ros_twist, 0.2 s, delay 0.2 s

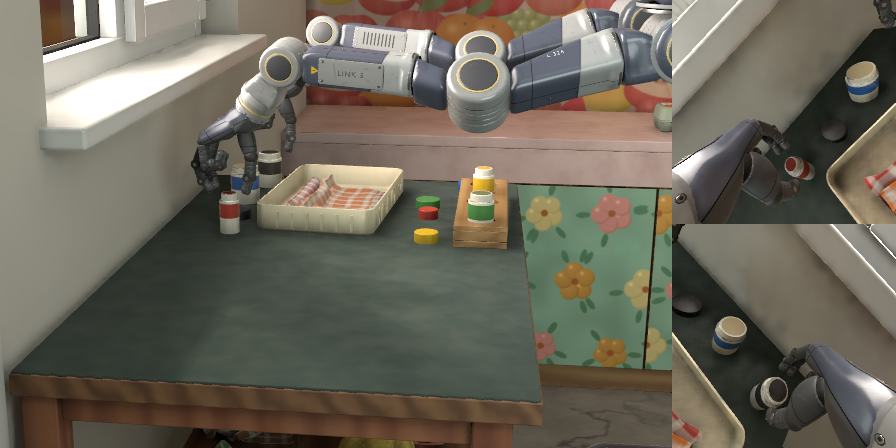R 769 -167 860, 0 0 -100, 97 25 0, 58, tips 15 10 125, 24 83 126, 6 83 125, -10 41 66, -21 39 59. L 771 171 862, 0 -1 -100, -96 29 0, 46, tips 15 -16 124, 24 -77 125, 6 -77 125, -10 -40 66, -22 -39 60. Base. Camera 368 1914 1278, 12 -96 -26, -99 -13 0

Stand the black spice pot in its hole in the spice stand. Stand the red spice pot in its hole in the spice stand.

right_twist: {linear: {x: 0.001, y: 0.000, z: -0.048}, angular: {x: 0.00, y: 0.00, z: 0.00}}
right_gripper: {position: 0.058}
right_thumb: {thumb_x: 0.000, thumb_y: 0.000, thumb_z: 0.000}
right_index: {index_x: 0.000, index_y: 0.000, index_z: 0.000}
right_middle: {middle_x: 0.000, middle_y: 0.000, middle_z: 0.000}
right_ring: {ring_x: 0.000, ring_y: 0.000, ring_z: 0.000}
right_little: {little_x: 0.000, little_y: 0.000, little_z: 0.000}
left_twist: {linear: {x: 0.001, y: 0.000, z: -0.047}, angular: {x: 0.00, y: 0.00, z: 0.00}}
left_gripper: {position: 0.046}
left_thumb: {thumb_x: 0.000, thumb_y: 0.000, thumb_z: 0.000}
left_index: {index_x: 0.000, index_y: 0.000, index_z: 0.000}
left_middle: {middle_x: 0.000, middle_y: 0.000, middle_z: 0.000}
left_ring: {ring_x: 0.000, ring_y: 0.000, ring_z: 0.000}
left_little: {little_x: 0.000, little_y: 0.000, little_z: 0.000}
cmd_vel: {linear: {x: 0.000, y: 0.000}, angular: {z: 0.00}}
